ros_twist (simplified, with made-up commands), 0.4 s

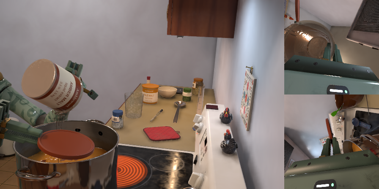R 577 -281 360, 95 19 -26, -25 -4 -97, 9. L 550 -42 456, 31 -85 42, 17 48 86, 8. Base. Camera 914 -835 635, -17 95 -27, 98 19 4

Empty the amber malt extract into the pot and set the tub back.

right_twist: {linear: {x: 0.000, y: 0.000, z: 0.000}, angular: {x: 0.00, y: 0.00, z: 0.00}}
right_gripper: {position: 0.000}
left_twist: {linear: {x: 0.001, y: 0.005, z: 0.001}, angular: {x: -0.05, y: 0.01, z: 0.00}}
left_gripper: {position: 0.000}
cmd_vel: {linear: {x: 0.000, y: 0.000}, angular: {z: 0.000}}
